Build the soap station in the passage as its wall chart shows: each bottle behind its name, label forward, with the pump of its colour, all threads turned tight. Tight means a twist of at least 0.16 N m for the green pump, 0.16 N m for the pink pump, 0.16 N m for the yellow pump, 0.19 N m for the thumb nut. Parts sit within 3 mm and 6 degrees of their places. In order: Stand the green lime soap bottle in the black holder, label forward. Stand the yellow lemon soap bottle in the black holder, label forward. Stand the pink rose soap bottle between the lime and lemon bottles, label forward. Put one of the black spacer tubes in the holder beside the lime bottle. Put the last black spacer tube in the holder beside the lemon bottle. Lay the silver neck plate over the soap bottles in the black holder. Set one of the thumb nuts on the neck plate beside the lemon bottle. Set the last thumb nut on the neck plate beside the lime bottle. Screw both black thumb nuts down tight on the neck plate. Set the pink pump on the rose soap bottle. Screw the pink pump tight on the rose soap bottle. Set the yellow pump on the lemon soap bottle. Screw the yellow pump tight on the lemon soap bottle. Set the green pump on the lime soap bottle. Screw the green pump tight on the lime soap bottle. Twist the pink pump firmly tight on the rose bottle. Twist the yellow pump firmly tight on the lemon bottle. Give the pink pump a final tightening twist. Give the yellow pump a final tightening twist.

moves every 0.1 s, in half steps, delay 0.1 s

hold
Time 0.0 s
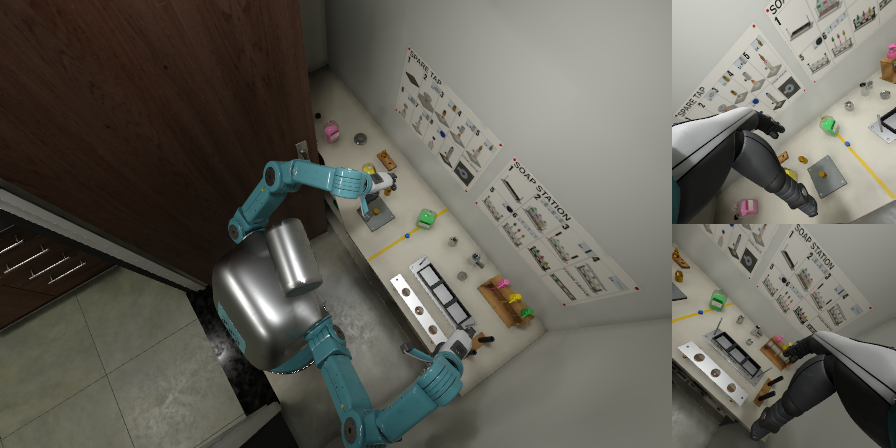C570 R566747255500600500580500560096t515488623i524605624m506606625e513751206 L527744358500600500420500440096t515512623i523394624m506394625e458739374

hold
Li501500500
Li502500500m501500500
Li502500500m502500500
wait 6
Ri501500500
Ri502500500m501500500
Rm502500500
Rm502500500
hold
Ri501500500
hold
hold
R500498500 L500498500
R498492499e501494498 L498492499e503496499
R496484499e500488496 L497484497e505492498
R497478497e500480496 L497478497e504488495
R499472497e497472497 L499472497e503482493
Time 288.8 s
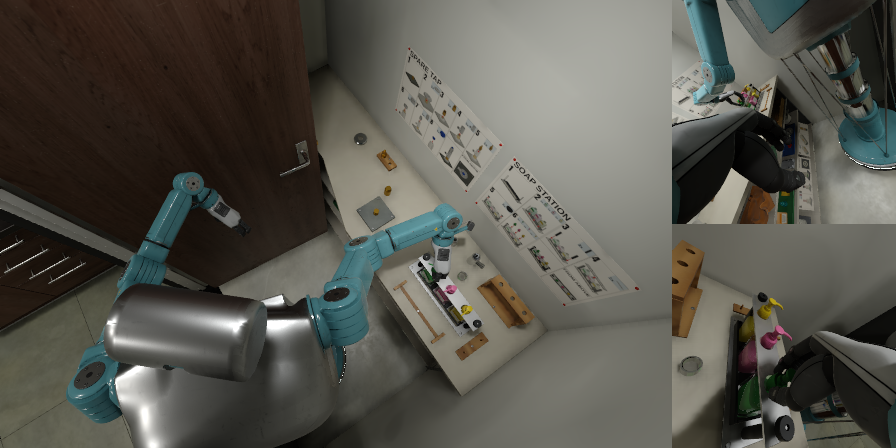C570 R581800316500600497480497402018t514530624i523563625m505563625e518745318 L414779349503600498413503549045t516483625i524424626m506423626e371730299

R498498502500524500500
hold
hold
hold
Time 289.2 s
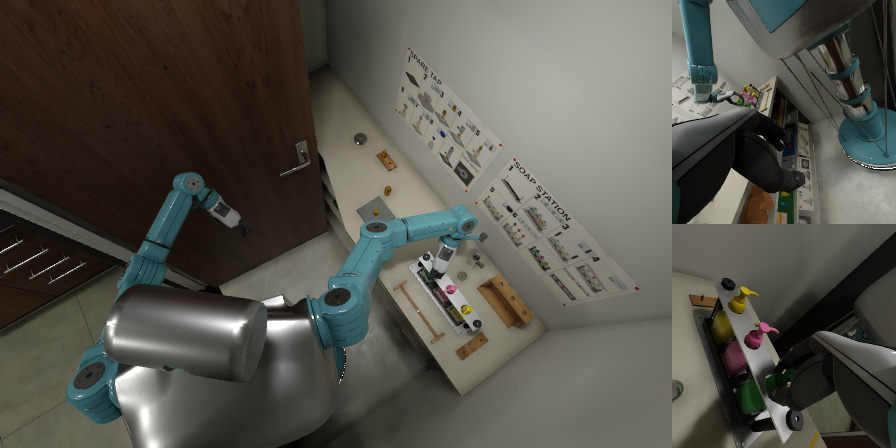C570 R580800316499600497452497412018t514530624i523563625m505563625e524738322 L414779349503600498413503549045t516483625i524424626m506423626e371730299

hold
hold
hold
R500498500t502514496i499493498m500493497e501492508
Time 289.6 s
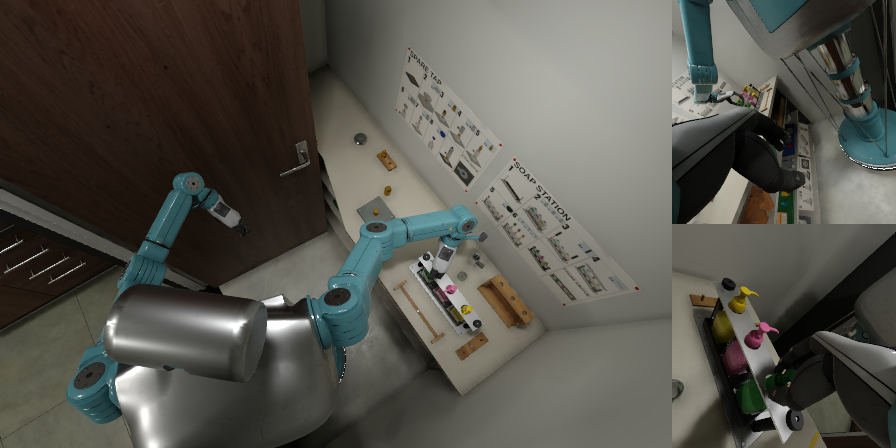C570 R581800316499600497452497412018t514530624i523563625m505563625e524738322 L414779349503600498413503549045t516483625i524424626m506423626e371730299

Rt500502500i500499500m500499500e500488510
Rt500499500i500501500m500501500
R500496500t500499500i500502500m500501500
R500486500t500499500i500502500m500502500
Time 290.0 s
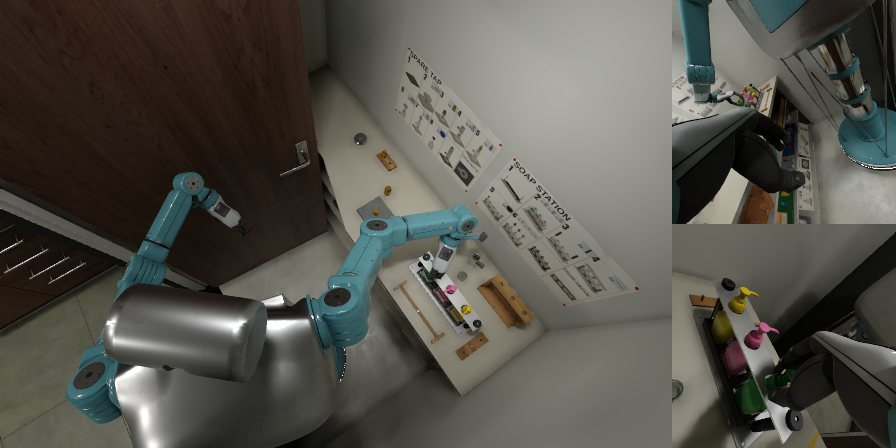C570 R580799316499600497452497412021t514528624i524564625m505565625e524736324 L414779349503600498413503549045t516483625i524424626m506423626e371730299

R500474500500500502500t500498500i500502500m500502500
R500460500t501493500i500507500m500507500
R500450500498498500500t501494500
R500458500498488500500m501504500
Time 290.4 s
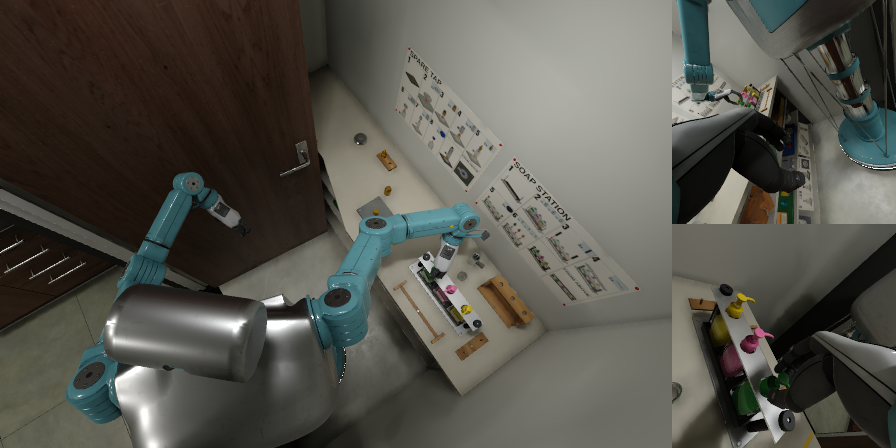C570 R581794316499600497453497412027t514526624i524567625m505568625e523735325 L414779349503600498413503549045t516483625i524424626m506423626e371730299

R500474500500472500500
R500488500500438500500
R500498500500404500500
R498500500500388500500
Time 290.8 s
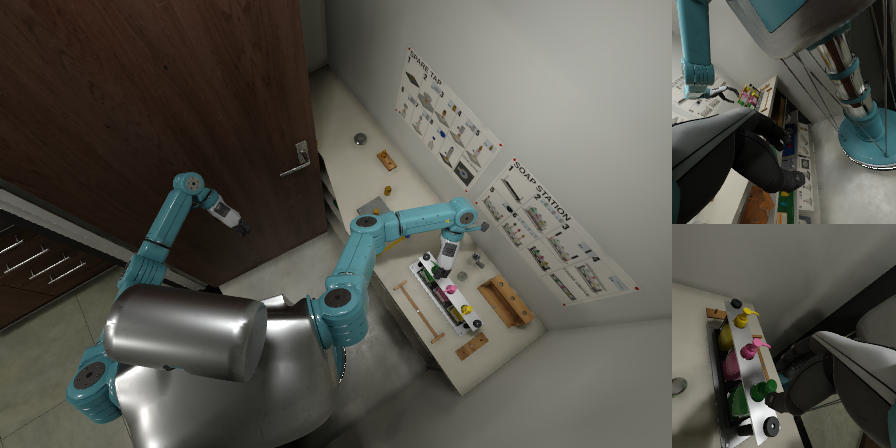C570 R581788316499600497475497403035t515522624i524572625m506572625e516737326 L414779349503600498413503549045t516483625i524424626m506423626e371730299

R498500500500386500500
R498500498500386500500
R500500498498386500500e436566411
R502498498498388498500e479586360
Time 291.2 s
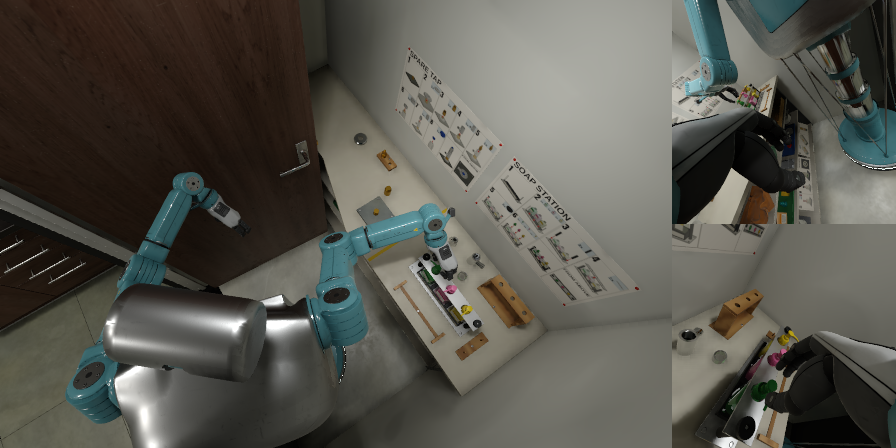C570 R580788317502600498564497423035t515522624i524572625m506572625e493753311 L414779349503600498413503549045t516483625i524424626m506423626e371730299

R502500498500392498500e525588318
R502502498500394500500e561564299
R500502498500398502500e587530299
R498502498501396504500e587500325
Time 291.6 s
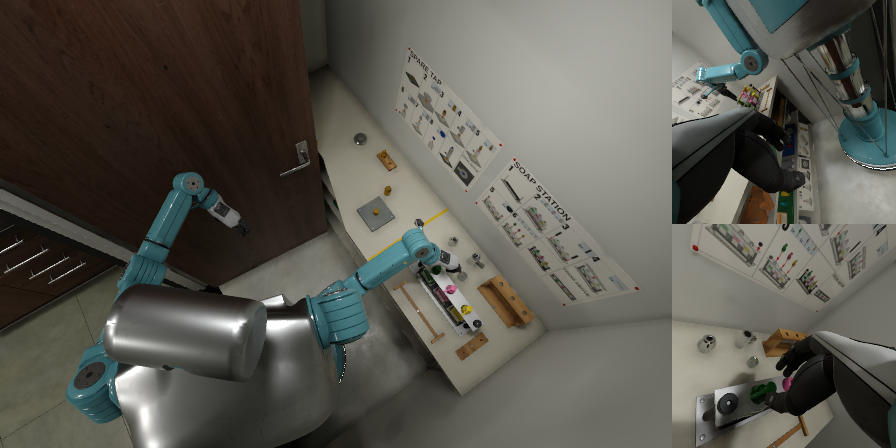C570 R581787316505600499598495483035t515522624i524572625m506572625e498765281 L414779349503600498413503549045t516483625i524424626m506423626e371730299

R500502498501390504500
R502500498500386502500
R504498497500386502500
R504498499500386502500
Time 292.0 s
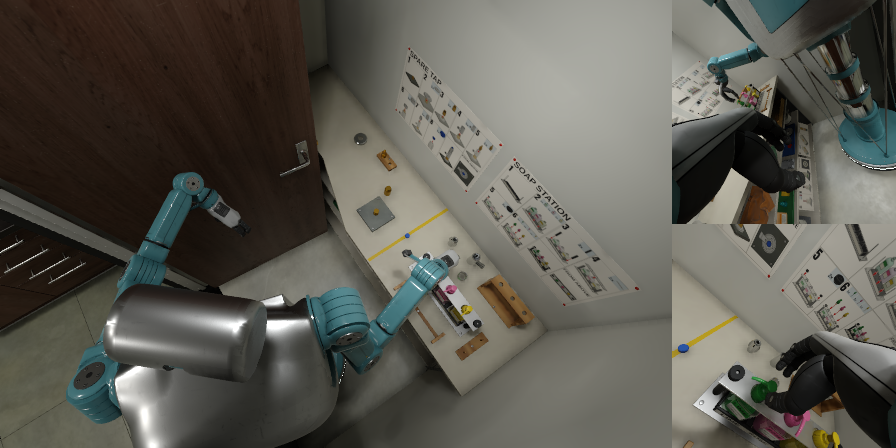C570 R580788316504600501580497560035t515522624i524572625m506572625e515762248 L413779349503600498413503549045t516483625i524424626m506423626e371730299

R506498499502386502500e608428441
R506498499503388504500
R506498499500388502500e601440513
R506498501500386502500
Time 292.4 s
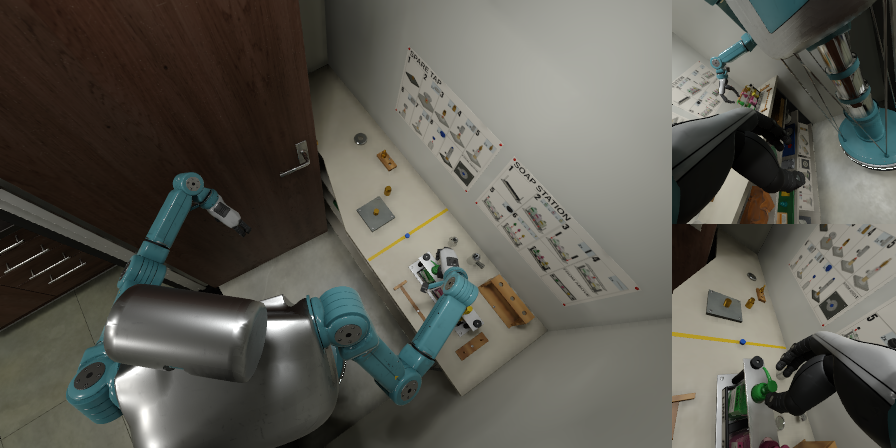C570 R580788316501600503509497600035t515522624i524572625m506572625e537748234 L414779349503600498413503549045t516483625i524424626m506423626e371730299

R505498503500384502500
R503500504500384500500
R502506502500386500500
R502518502500406500500
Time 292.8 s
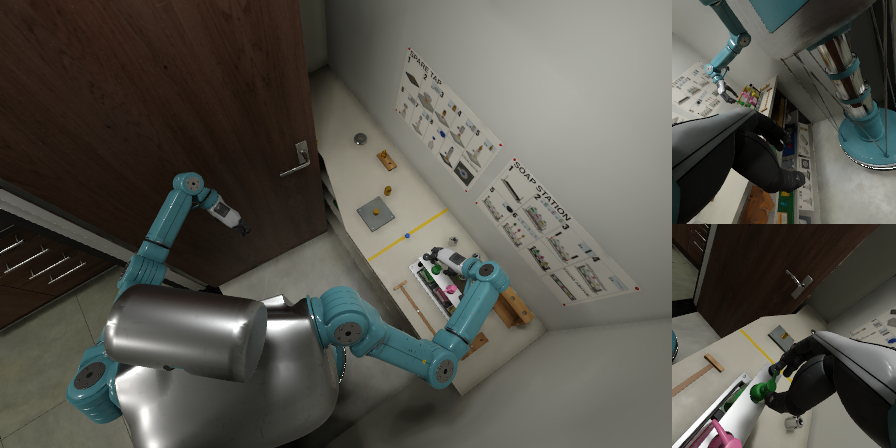C570 R580788316498600502431497572035t515522624i524572625m506572625e556737246 L414779349503600498413503549045t516483625i524424626m506423626e371730299

R502530502500436500500
R500538500500466500500
R502544498m500501501
R503548493498498498500m500503503
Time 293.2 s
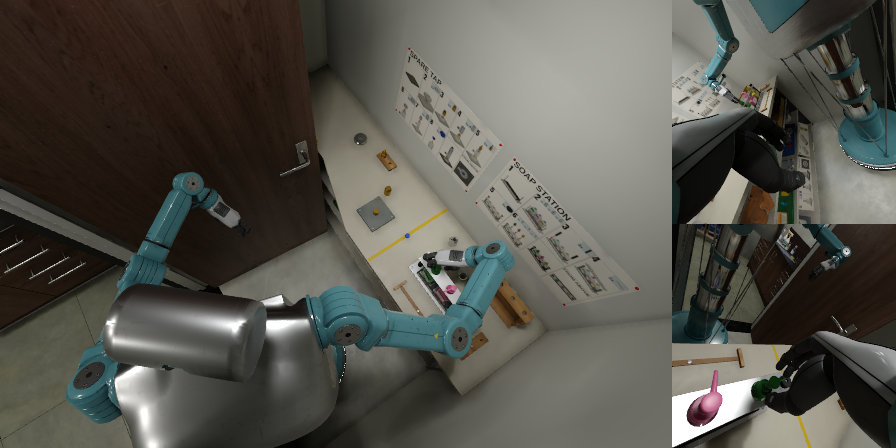C570 R580792317495600503404495528034t515522624i524572625m506569622e563732262 L413779349503600498413503549045t516483625i524424626m506423626e371730299

R507550491m501506506
R506548489m501508508
Rm501505504
Rm500499500
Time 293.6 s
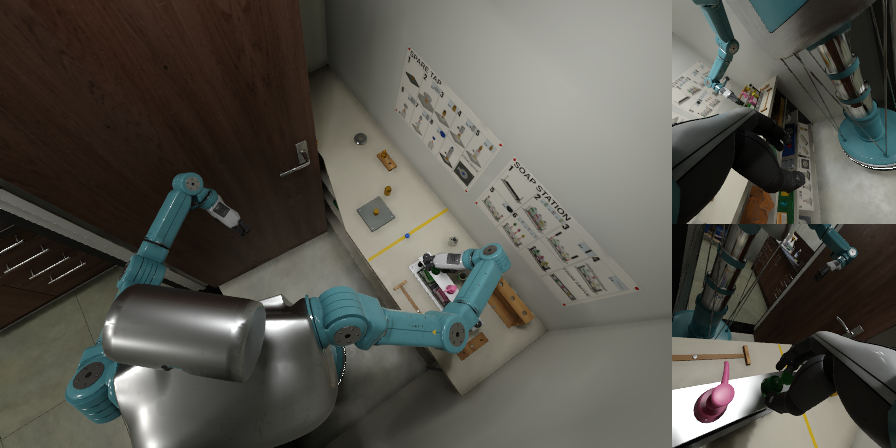C570 R580799316495600502404495527036t515521624i524572625m507573626e562734263 L414779349503600498413503549045t516483625i524424626m506423626e371730299

Rm500498499
R500500500
hold
hold
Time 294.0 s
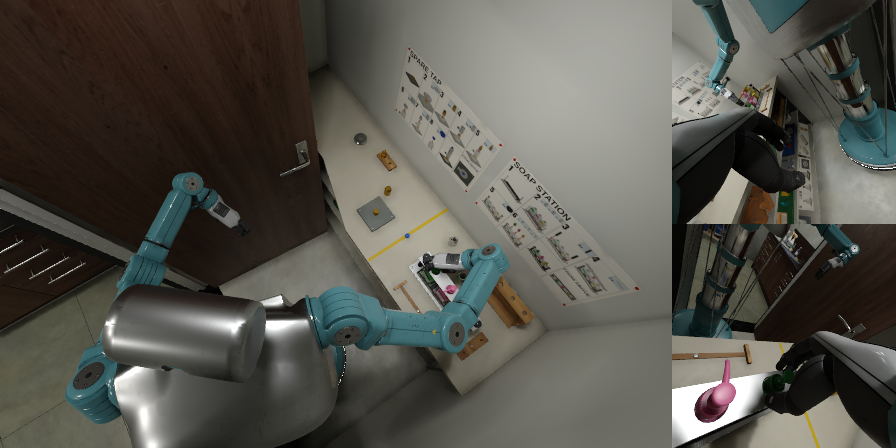C570 R580799316496600501404496528036t515521624i524572625m507573626e562734263 L413779349503600498413503549045t516483625i524424626m506423626e371730299

hold
hold
hold
R502500500t500506500i500494500m500494500
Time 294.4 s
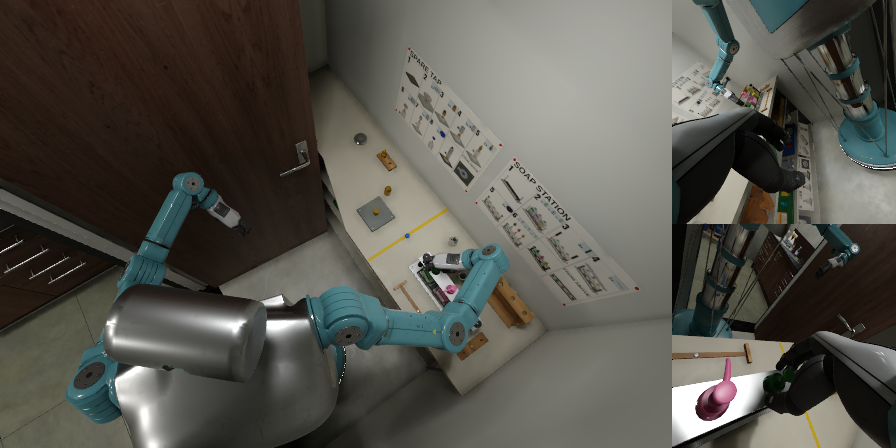C570 R580799316496600501404496528036t515521624i524572625m507572626e562734263 L413779349503600498413503549045t516483625i524424626m506423626e371730299

R504502499500502500500t500511500i500489500m500489500
R504502499500516500500t501508499i500497500m500496499
R502500500500536500500t500501500i500499500m500498500
R500502498500570498500t500503499i499497499m500497499
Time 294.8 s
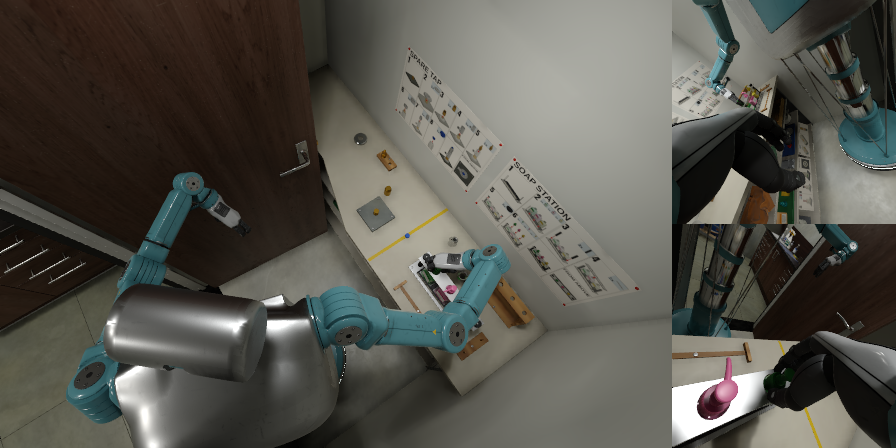C570 R581799316496600501405496532021t515529624i524566626m507565626e562734262 L414779349503600498413503549045t516483625i524424626m506423626e371730299

R500502498500600498500t501514496i499490498m499491497
R499500496500614500500t503525491i498485496m499486495
R502500498500618500500t504530488i498484495m499485494
R500500498502618500500t504528489m499487494e408544429
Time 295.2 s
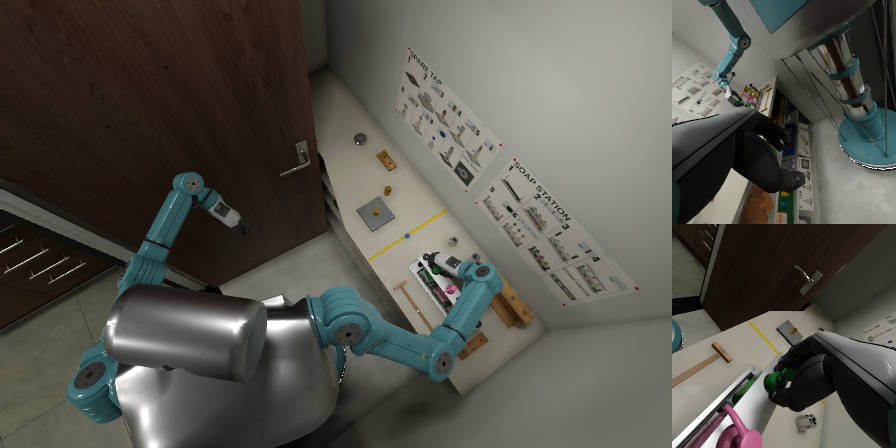C570 R581800316498600502454498589018t514531624i524564625m506563625e547743241 L414779349503600498413503549045t516483625i524424626m506423626e371730299

R500500498502618500500t504525490m499488495
R500500498502618500500t504523492i497486496m499489496e389560486
R500500500502618500500t503521493i497487496m500491496
R500500500500620500500t502519494i498488496m500492497e371574570
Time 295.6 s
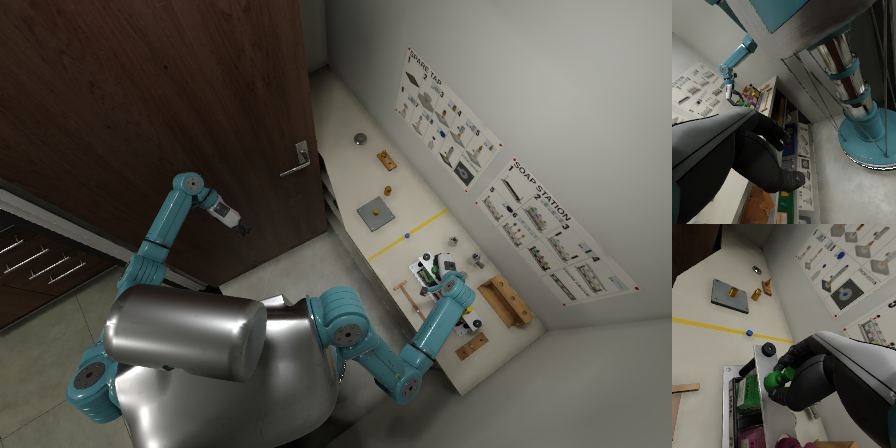C570 R581800316501600503528497596017t515531624i524565626m506562625e531752235 L414779349503600498413503549045t516483625i524424626m506423626e371730299

R500500500500620498500t501517494i499489496m500494497e388562592
R498502500498618498500t501516495i499490497m500494498e435536581
R500500502498618498500t501515495i498491497m500495498e466522584
R502500502500618498500t502516495m500494498
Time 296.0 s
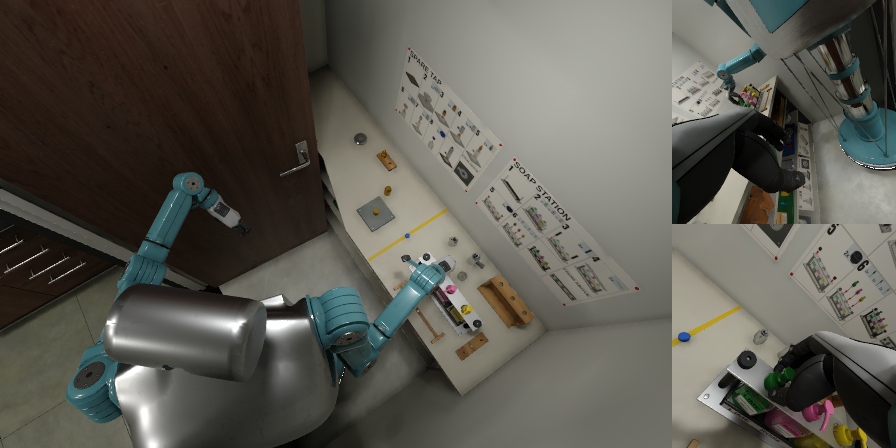C570 R580800316502600501592497540018t515530624i524564625m506562625e510764251 L413779349503600498413503549045t516483625i524424626m506423626e371730299

R502500502500618498500t502517495e470510638
R499500504498618500500t502518494
R501500504498618500500t503519494i499490497m500493497
R502500502498618500500
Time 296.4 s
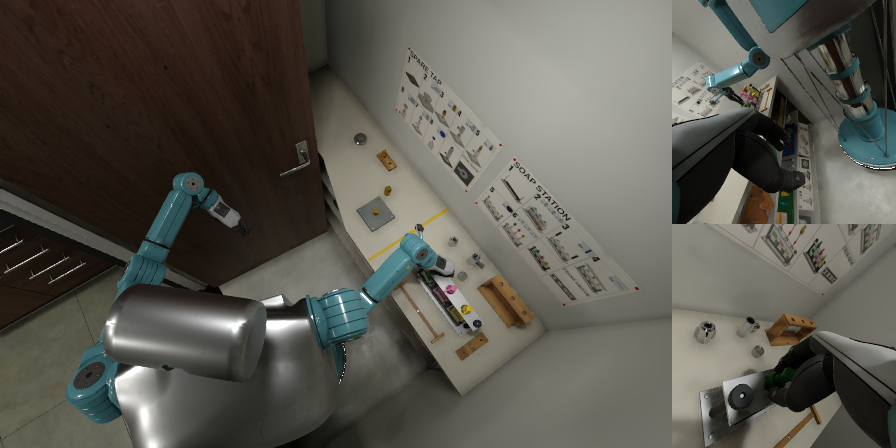C570 R580800316503600500589497455018t514530624i523564625m506562625e504766278 L413779349503600498413503549045t516483625i524424626m506423626e371730299

R502500502498618500500
R506498501496620501500e550430632
R508498501498620500500e557406637
R506500501498618500500e573388621
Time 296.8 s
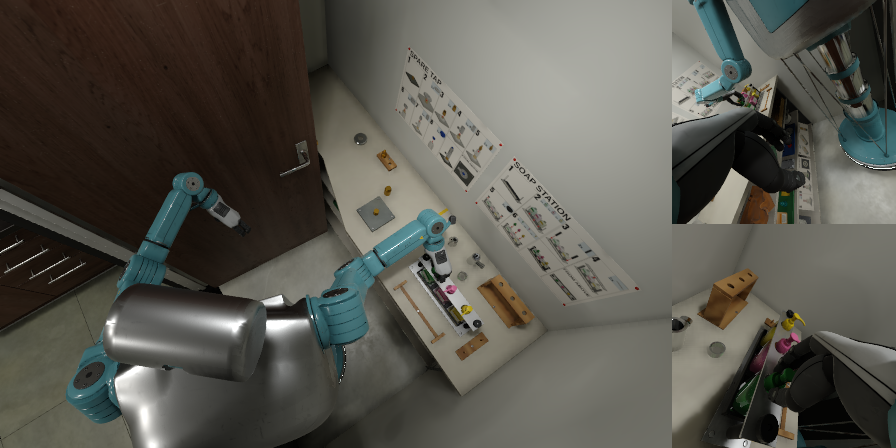C570 R580800316501600497522497403018t514529624i524563625m507562625e510756306 L413779349503600498413503549045t516483625i524424626m506423626e371730299

R501500504498608500500e587390584
R501500506500568502500t504518495i499492498
R500500502500526502500
Rt507519495
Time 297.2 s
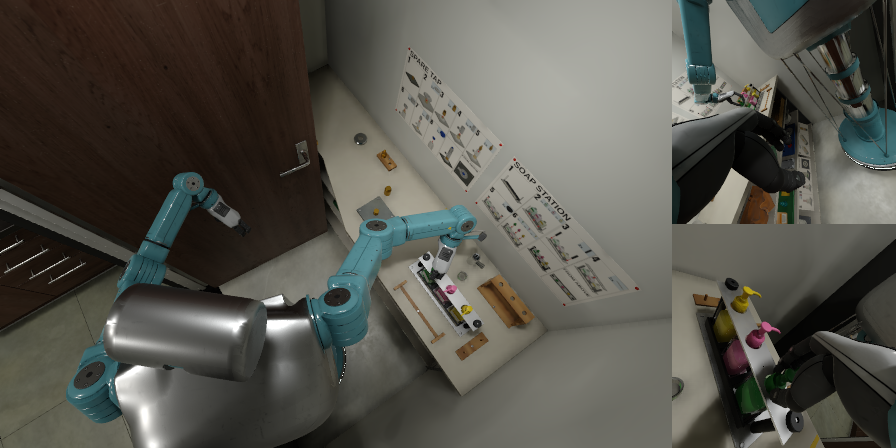C570 R581800316498600497452497412018t512530624i524563625m507563625e525736323 L414779349503600498413503549045t516483625i524424626m506423626e371730299

hold
hold
R502500500t508517495
Rm499492497
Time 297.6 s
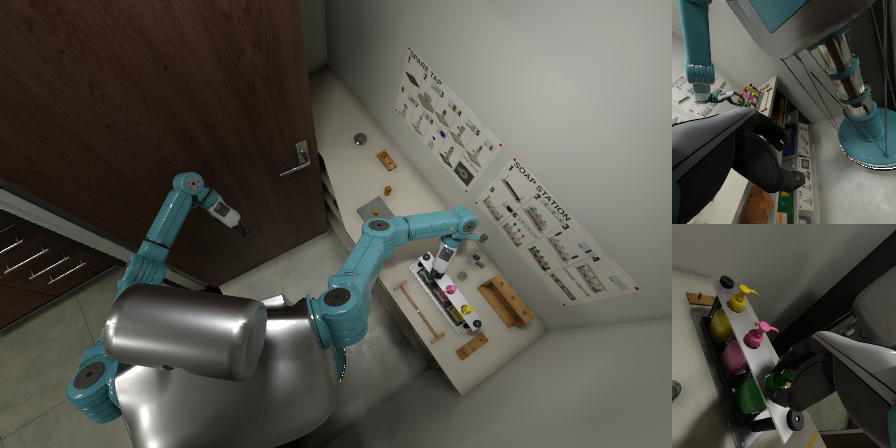C570 R580800316498600497451497413018t512530624i524563625m507563625e526736323 L414779349503600498413503549045t516483625i524424626m506423626e371730299

Rt508516496i498493498m499493498
hold
Rt506511497i499495498m499495498
Rt502503499i500498499m500498499
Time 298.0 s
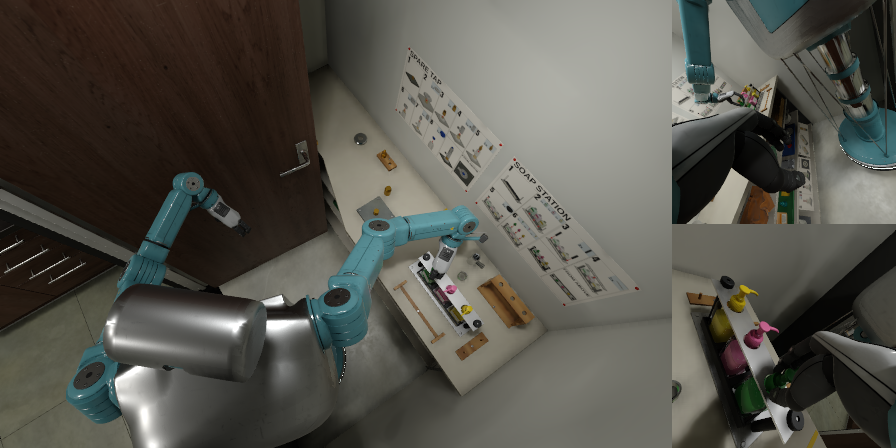C570 R580800316498600497451497413018t512530624i524563625m507563625e526736323 L414779349503600498413503549045t516483625i524424626m506423626e371730299

Rt500499500i501500500m500500499
Rt500499500i500501500m500501500
Rt501498500i500502500m500502500
Rt501498500i500503500m500502500
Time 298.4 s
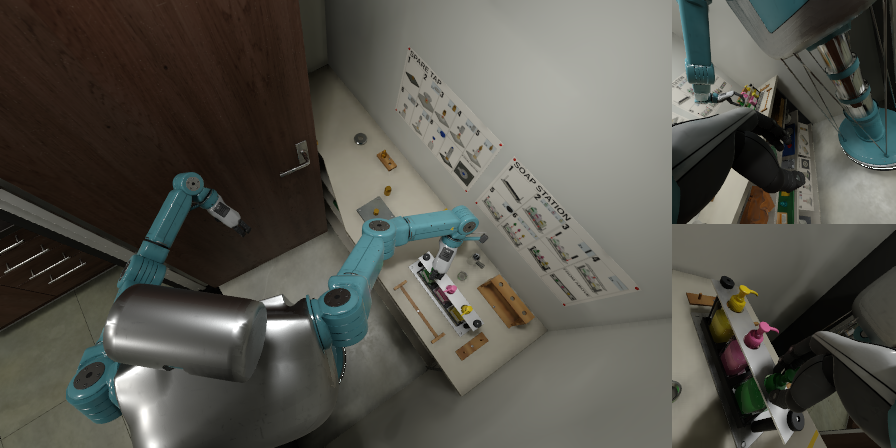C570 R581800316498600497451497413022t511528624i524564625m507565625e526736323 L414779349503600498413503549045t516483625i524424626m506423626e371730299

Rt501496500i500504500m500504500
Rm500504500
Rt500498500
Rm500501500
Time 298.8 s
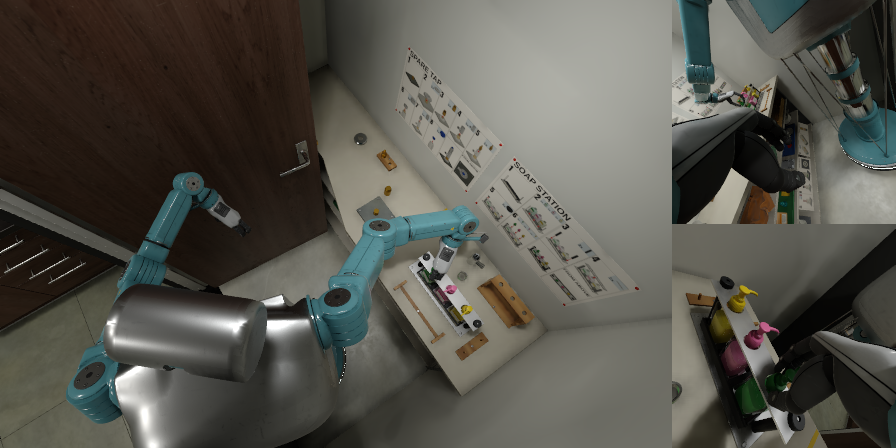C570 R581800316498600497451496413029t512524624i524568625m508568625e526736323 L414779349503600498413503549045t516483625i524424626m506423626e371730299

R500500500500496500500e497494507
R500500500500484500500m500499500e486492512
R500500500500464500500t501500500
R500500500500434500500t502501500m499500500e432520508
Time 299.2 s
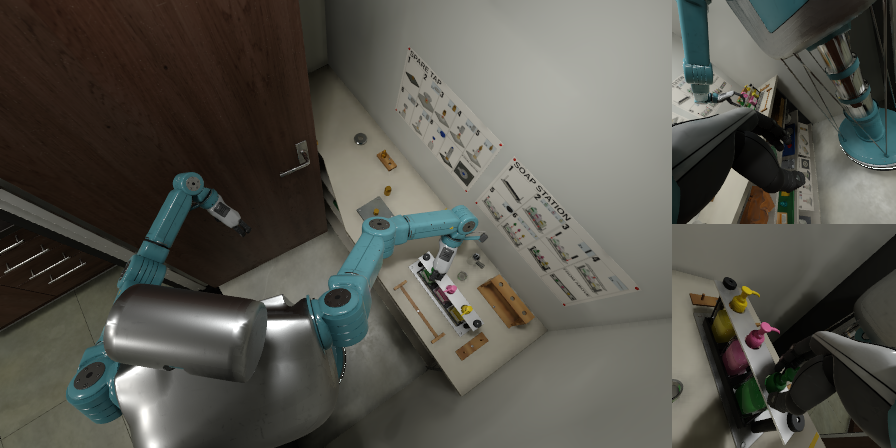C570 R581800316498600497458497409030t512524624i524569625m508569625e522736325 L414779349503600498413503549045t516483625i524424626m506423626e371730299

R500500500500406498500
R498500500500392498500
R498500498500388500500t501500500
R498500500500392500500
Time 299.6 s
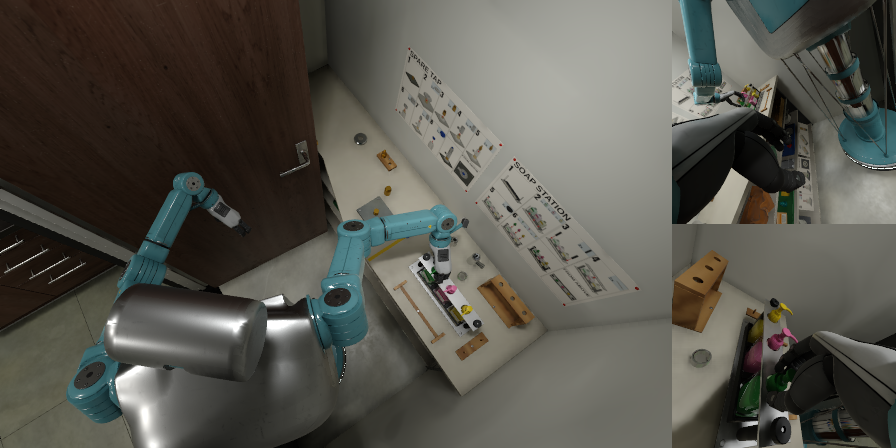C570 R581800316501600497516497401030t514524624i524569625m507569625e506742324 L414779349503600498413503549045t516483625i524424626m506423626e371730299

R500498500500406500500e422526463
R500498498498444498500
hold
R500502500500498500500
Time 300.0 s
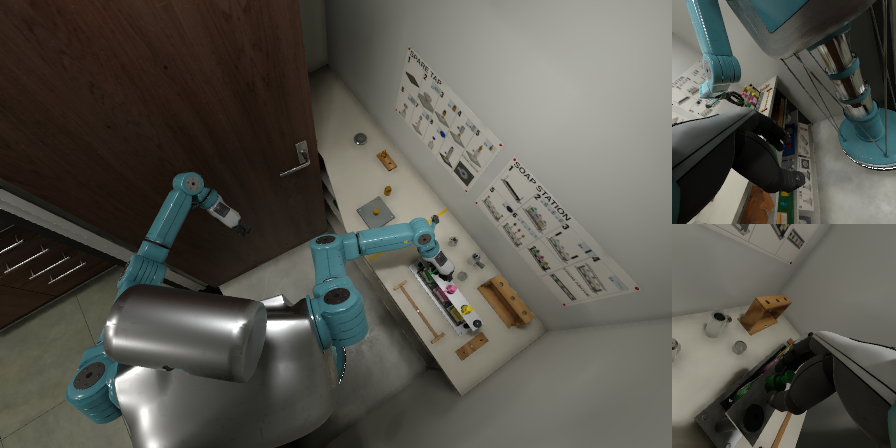C570 R581800316503600497573496431030t515524624i524569625m507569625e490748316 L413779349503600498413503549045t516483625i524424626m506423626e371730299

hold
hold
hold
hold
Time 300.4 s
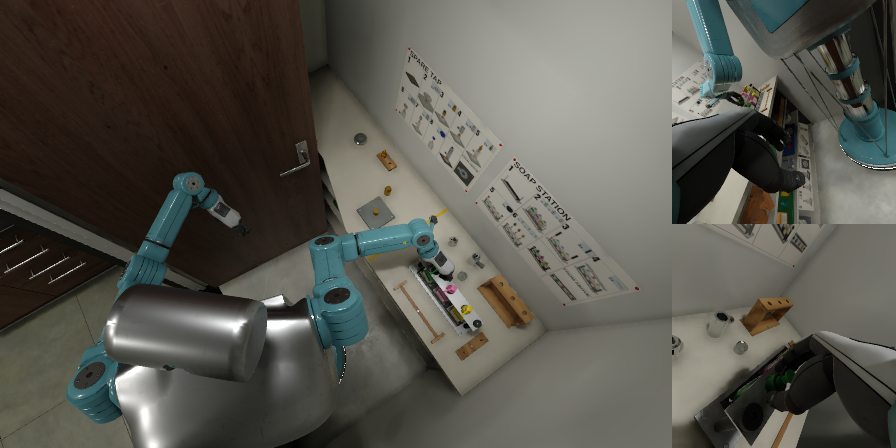C570 R581800316503600498573496431030t515524624i524569625m507569625e490748316 L414779349503600498413503549045t516483625i524424626m506423626e371730299

hold
Rt501501500i499499500m500499500
Rt501505500i499495500m500495500
hold
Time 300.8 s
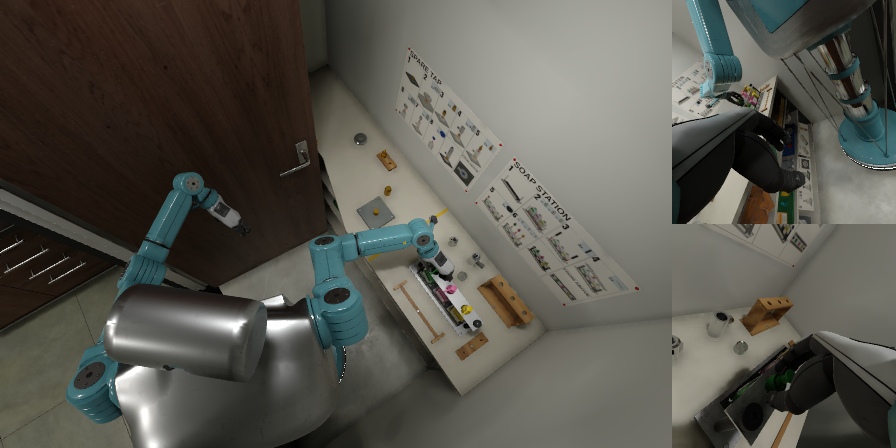C570 R581800316503600498572496431030t515524624i524569625m507569625e490748316 L414779349503600498413503549045t516483625i524424626m506423626e371730299

Rt500504500i500495500m500495500
Rt500501500i500499500m500499500
Rt501513496i499495498m499494497
Rt502525491i498489496m499489495
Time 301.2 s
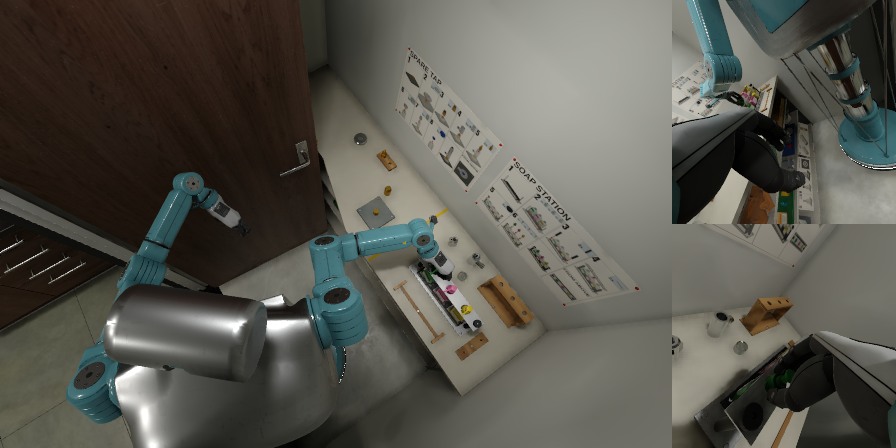C570 R581800316503600498572496431022t515527624i524564625m507565626e490748316 L414779349503600498413503549045t516483625i524424626m506423626e371730299

Rt503528489i498487495m499487494
hold
R500500498t503527489i498486495m500486494e499494506
R498500498t503525491i499487496m500487495e496488511
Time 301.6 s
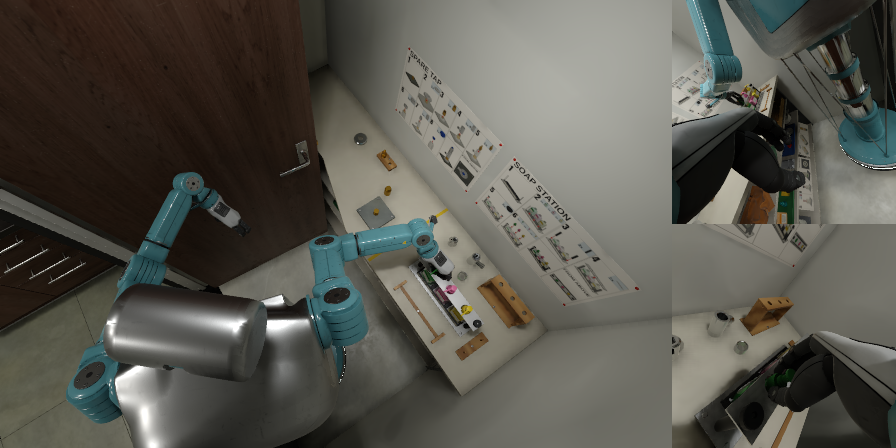C570 R581800316503600498573496431017t515531623i523563625m506564625e490748317 L414779349503600498413503549045t516483625i524424626m506423626e371730299

R496500499500502500500t503524491m500488495e496486515
R498500498500506500500t503523491i498488496e498488514
R498500498500512500500t502522493i498489497m499489496e506488515
R498500500500520500500t502521493i498490497m499490496
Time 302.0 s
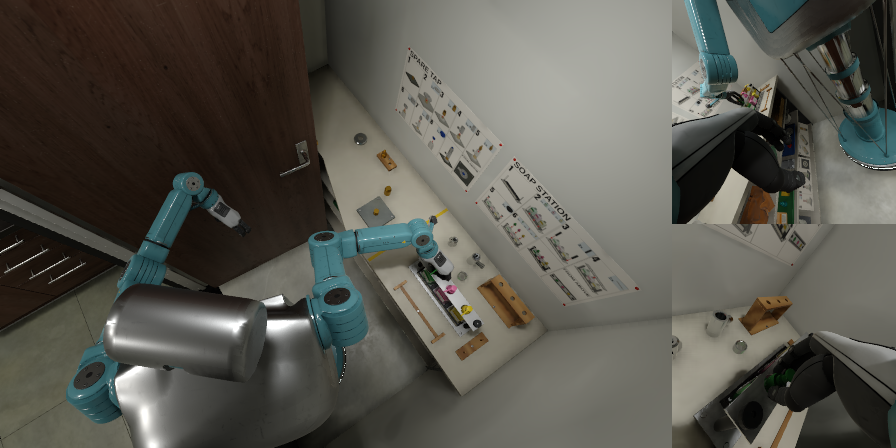C570 R580800316503600498571496430017t515530624i524563625m507563625e489746319 L414779349503600498413503549045t516483625i524424626m506423626e371730299

R500500500500532500500t502519494
R498500500500544502500t503516495i498492498m500491497
R498500498500552502500t505516495
R498500498500556500500i498493498
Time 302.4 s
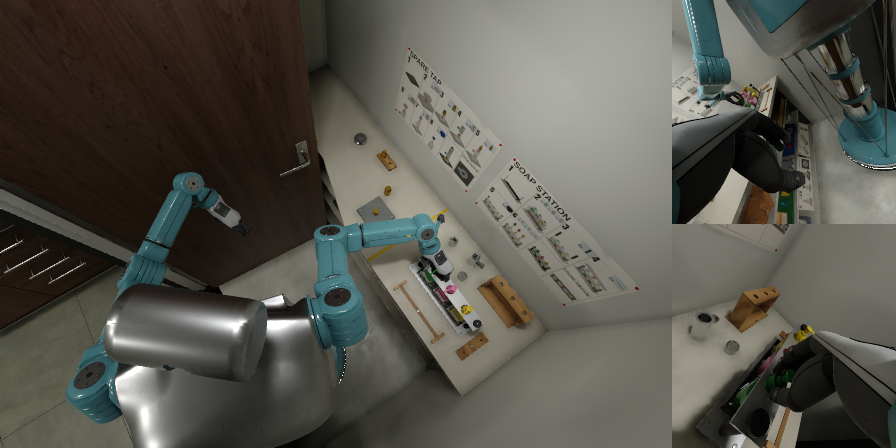C570 R581800316502600497550497414018t512530624i524562625m507565625e497742324 L414779349503600498413503549045t516483625i524424626m506423626e371730299

R496500499498558500500t507516496i498494498m499490496
R496500499500558502500t508515496
R498500498500558502500t510515496m499491496
R498500498500560500500t511513496i498495498m499492496
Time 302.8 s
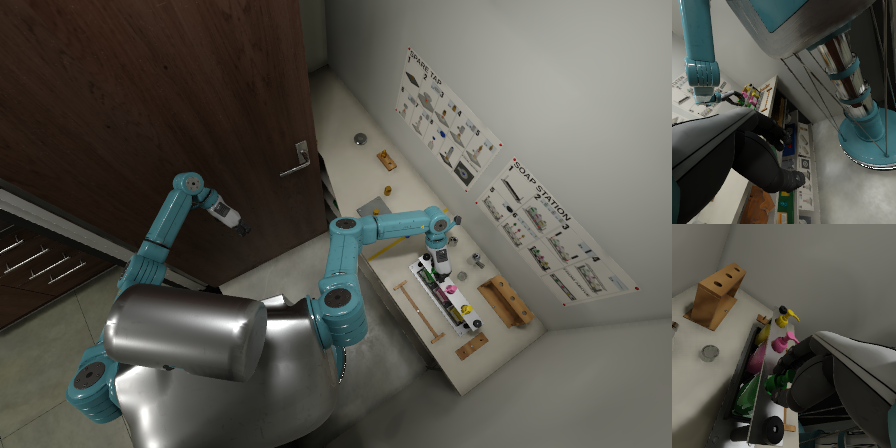C570 R581800316501600497517497401017t509530624i524561625m506564625e505739326 L414779349503600498413503549045t516483625i524424626m506423626e371730299

R496500501500560500500t513514496
R496500501500560502500t513515496
R496500501500542502500t514517495i498493498m500491497
R502498500500520500500t513519494i497489497
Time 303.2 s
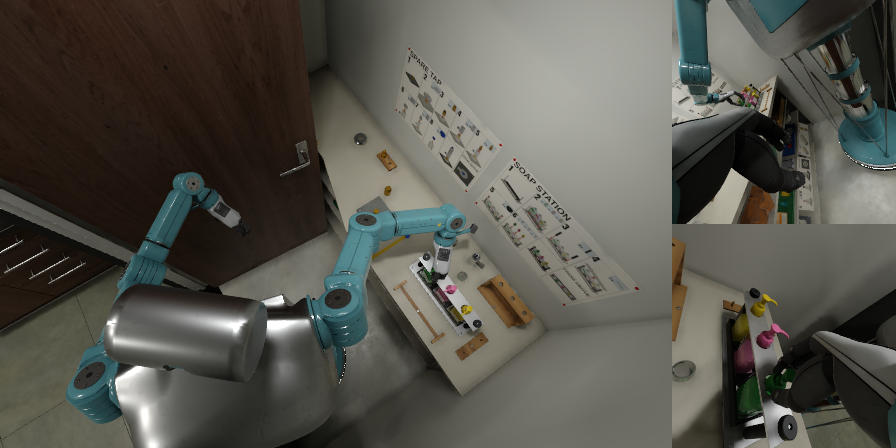C570 R580800316499600496475496403017t510531623i524563625m506562624e518734327 L414779349503600498413503549045t516483625i524424626m506423626e371730299

Rt514519493i497489496
Rt514518494
Rt515517495
hold
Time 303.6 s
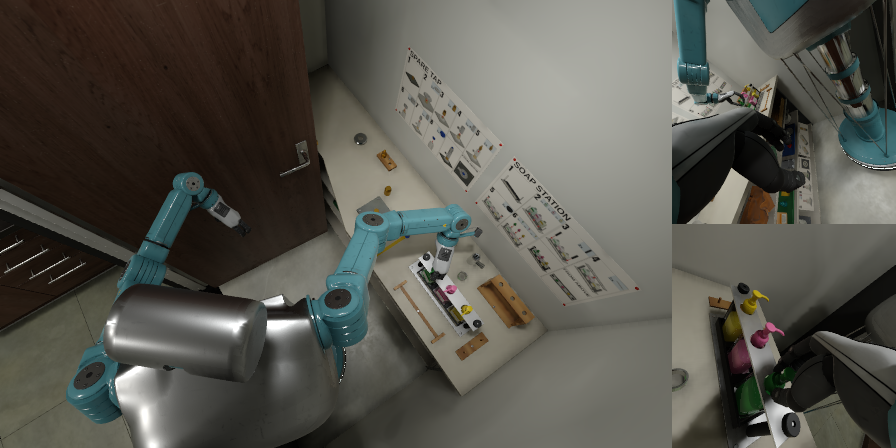C570 R580800316499600496467496406016t510532623i524563625m506562624e520734327 L414779349503600498413503549045t516483625i524424626m506423626e371730299

hold
Rt511515495i498490497m500494498
Rt507507499i499495499m500497499
Rt501500500i500501500m499500500
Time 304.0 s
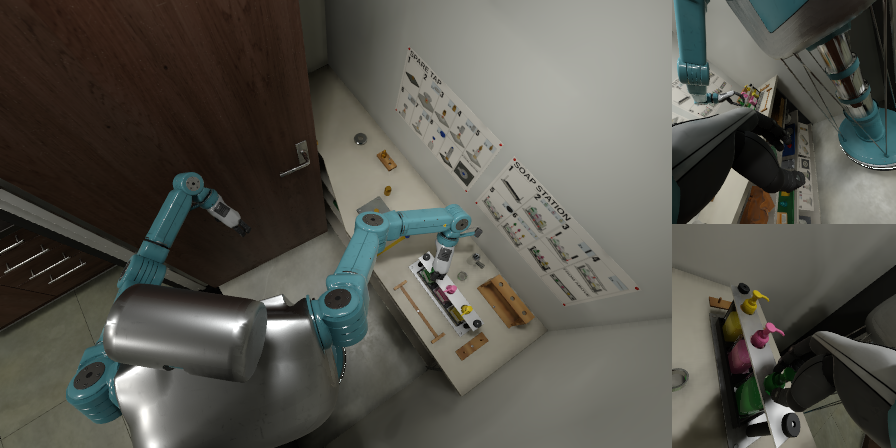C570 R580800316499600496467496406016t510531623i525563625m506562625e520734327 L414779349503600498413503549045t516483625i524424626m506423626e371730299

Rt500499500m500501500
Rt501498500i499502500m500502500
Rt501498500i500502500m500502500
Rt501497500i500503500m500503500
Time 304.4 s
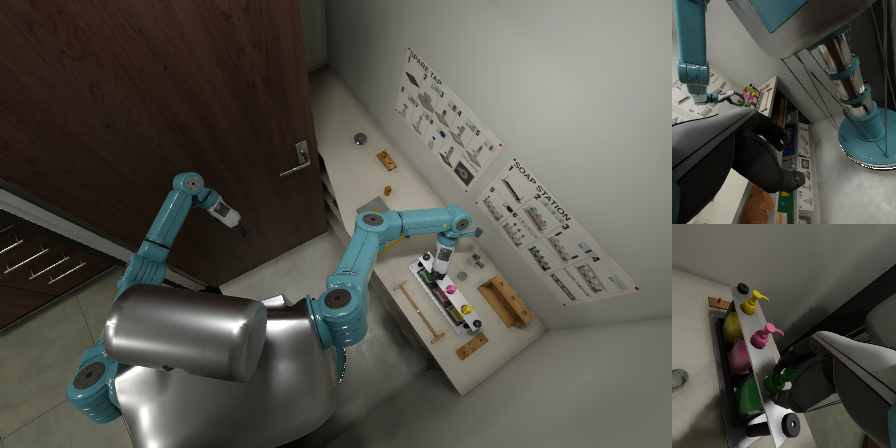C570 R580800316499600496467496406020t509529623i525565625m506564625e520734327 L414779349503600498413503549045t516483625i524424626m506423626e371730299

Rt503495500i500505500m500505500
Rt505496501i499503500
hold
hold
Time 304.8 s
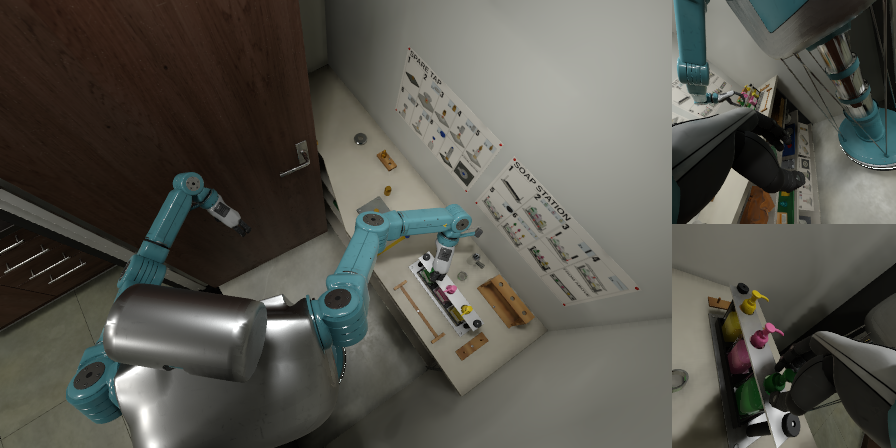C570 R580800316499600496466496406029t512525624i524570625m506568625e521734327 L414779349503600498413503549045t516483625i524424626m506423626e371730299

R500500500500486500500t502500500
R500500500500466500500t501500500
R498500500500444500500e440518503
R498500500500424500500
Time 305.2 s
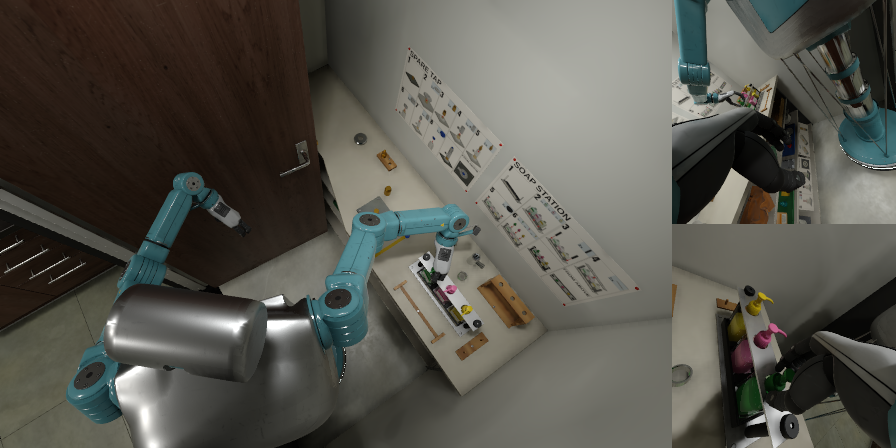C570 R580800316499600496477496403030t515524624i524570625m506569625e517735327 L414779349503600498413503549045t516483625i524424626m506423626e371730299

R498500500500436500500
R500500500500470500500
R502500500
R500500500500500500500
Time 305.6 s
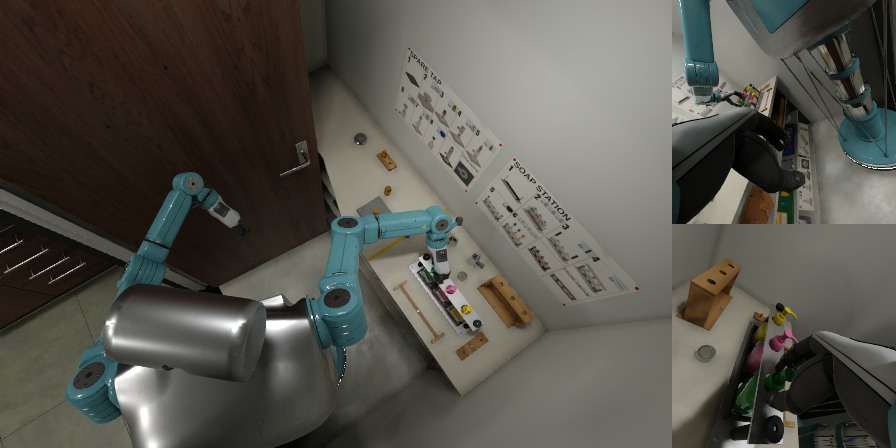C570 R580800316500600497518497402031t515524624i524570625m506569625e505739326 L413779349503600498413503549045t516483625i524424626m506423626e371730299

hold
hold
R500500500
hold
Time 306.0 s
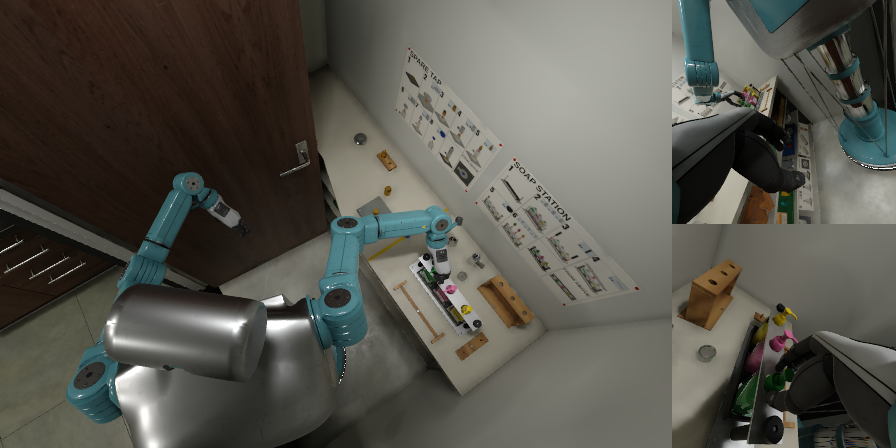C570 R580800316501600497518497402031t515524624i524570625m506569625e505739326 L413779349503600498413503549045t516483625i524424626m506423626e371730299

hold
hold
hold
Rt500505500i500495500m500496500
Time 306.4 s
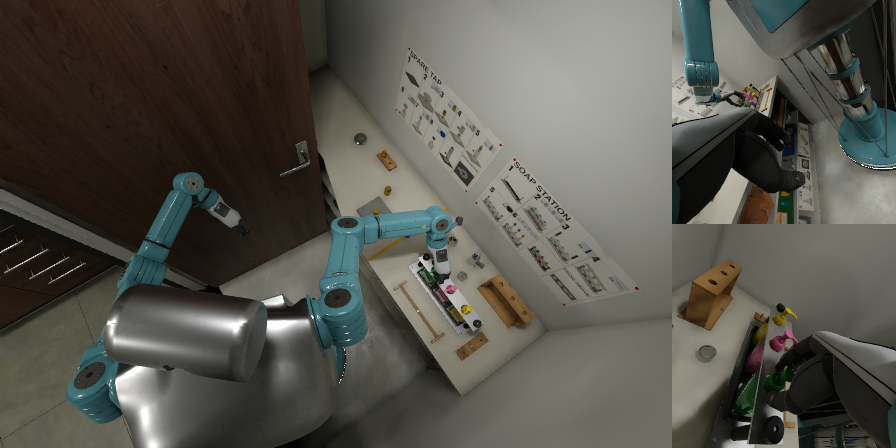C570 R580800316501600497518497402031t515524624i524570625m506569625e505739326 L414779349503600498413503549045t516483625i524424626m506423626e371730299

hold
Rt500501500i500498500m500499500
Rt501507498i500497499m500498499
Rt501512497i499495499m500495499
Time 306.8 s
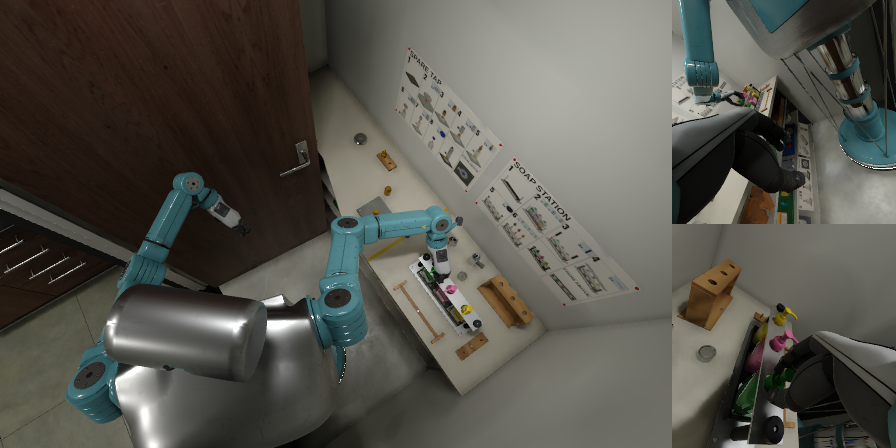C570 R580800316501600497518497402024t515527624i524566625m506566625e505739326 L414779349503600498413503549045t516483625i524424626m506423626e371730299

Rt501508498i500496499m500497499
R500500500500492500500t500505499m500499500
R500500500500482500500t501505499m500499500
R500500500500476500500t501507499i499495499m500498500
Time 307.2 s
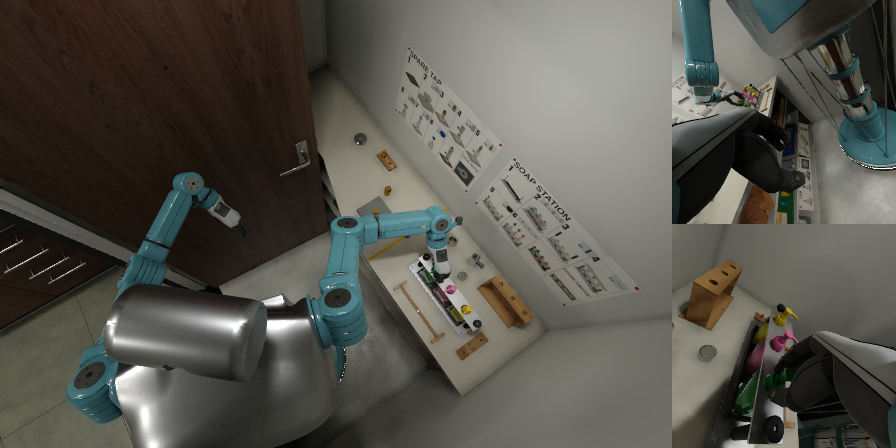C570 R580800316501600497520497402020t515530624i524565625m506564624e504739326 L414779349503600498413503549045t516483625i524424626m506423626e371730299

R500500500500476500500
R500500500500482500500t500506499
Rt500505499i500497499
R500500500500498500500t500503499m500499499
